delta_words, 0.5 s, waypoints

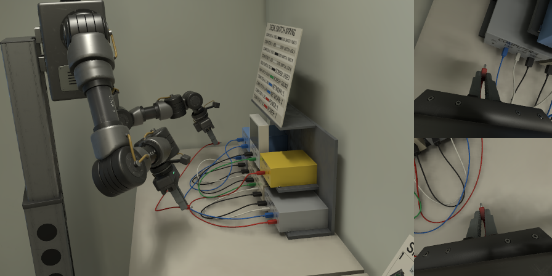R -101 603 1274, 42 91 -2, -5 0 -100, 10. L 6 584 1848, 41 91 10, 23 1 -97, 10. Base. Camera 1486, -1 29 96, 100 5 0

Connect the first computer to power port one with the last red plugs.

R right 11 up 2 away 11 ccw 9 close 10 L right 58 down 53 away 4 cw 7 close 10 B500500500
